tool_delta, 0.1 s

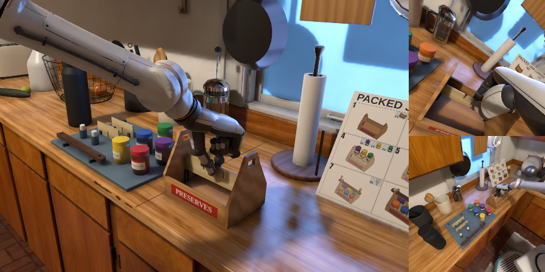R 34 402 765, 10 99 7, 76 -12 63, 0, tips 22 58 176, 24 76 178, 9 64 89, -15 61 79, -31 60 72. Base. Camera 495, 1 38 92, 100 -2 0

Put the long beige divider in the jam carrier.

R500498517500500500500t506535483i506465481m500500500r500500500l501500500 B500500500
